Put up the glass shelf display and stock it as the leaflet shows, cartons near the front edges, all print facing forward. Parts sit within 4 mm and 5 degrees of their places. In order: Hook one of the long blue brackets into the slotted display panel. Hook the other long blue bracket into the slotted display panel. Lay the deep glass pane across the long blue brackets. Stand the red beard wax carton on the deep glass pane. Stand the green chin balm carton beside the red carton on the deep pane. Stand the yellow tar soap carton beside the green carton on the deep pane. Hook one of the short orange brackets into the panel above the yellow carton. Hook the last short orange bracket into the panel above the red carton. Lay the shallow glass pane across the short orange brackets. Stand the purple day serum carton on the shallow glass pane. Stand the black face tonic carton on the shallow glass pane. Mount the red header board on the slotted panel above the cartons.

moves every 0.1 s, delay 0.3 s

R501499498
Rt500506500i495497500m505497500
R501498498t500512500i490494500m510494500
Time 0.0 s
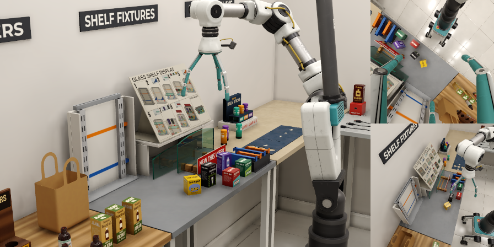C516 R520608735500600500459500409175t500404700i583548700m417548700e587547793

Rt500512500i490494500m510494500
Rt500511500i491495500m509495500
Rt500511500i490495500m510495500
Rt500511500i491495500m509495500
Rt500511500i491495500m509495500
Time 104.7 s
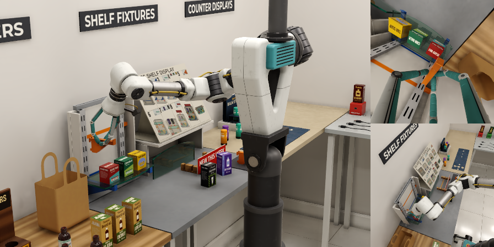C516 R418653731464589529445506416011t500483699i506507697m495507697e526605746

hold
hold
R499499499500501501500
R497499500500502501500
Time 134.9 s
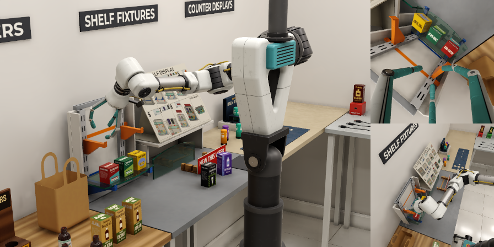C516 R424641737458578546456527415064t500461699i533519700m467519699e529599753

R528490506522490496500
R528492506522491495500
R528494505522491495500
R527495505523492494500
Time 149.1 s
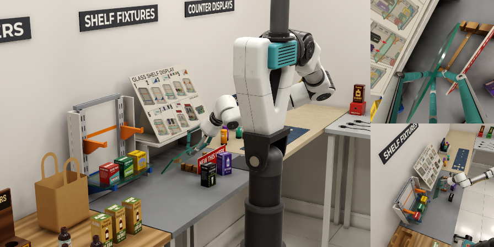C516 R501686807451579536567561458001t500492697i503505697m496505698e621603760

R483476468486499481500
R479481464487499482500
R476487461488499483500
R474490460490500485500
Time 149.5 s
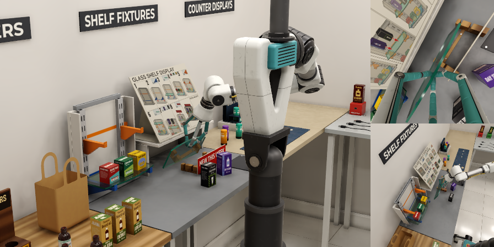C516 R500677800469592522578538450000t500492697i503505697m496505698e609602766

R473493459491500488500
R472494458493500490500
R472497457494500492500
R472499457495500493500
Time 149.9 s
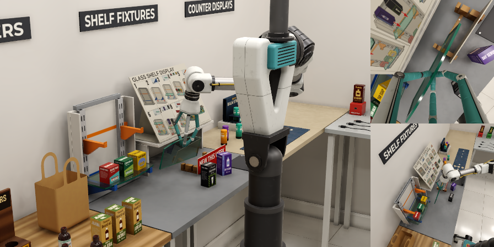C516 R493674787487599509583515447000t500492697i503505697m496505698e591607767

R475506462496500495500
R479512469497500496500
R487517479
R494518489
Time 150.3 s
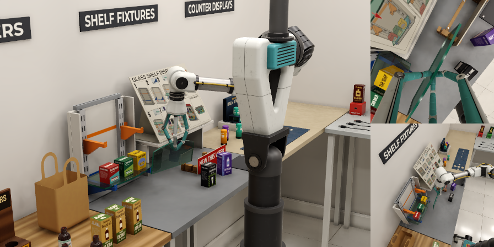C516 R484674773497600502584503446000t500492697i503504697m496505698e576611765

R499513495
hold
hold
hold
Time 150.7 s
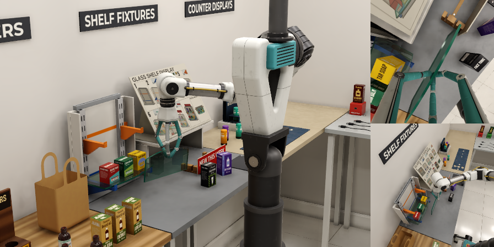C516 R480680766500600500584500446000t500492697i503504697m496505698e572614762

R500497499
hold
hold
R500503499500500499500
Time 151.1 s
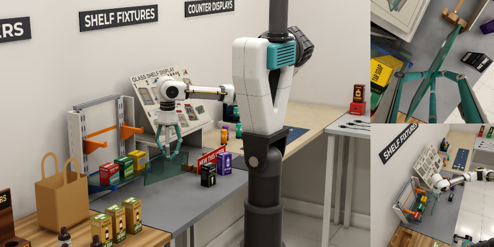C516 R480682766500600500584500446000t500492697i503504697m496505698e572614762

R500510499499501498500
R500515498
R500517498
R500517498
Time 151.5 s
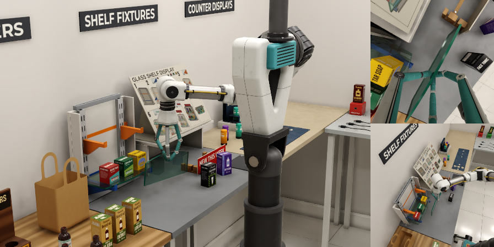C516 R480682766500600500584500446000t500492697i503504697m496505698e571615762

R500515498
R500509498
hold
hold
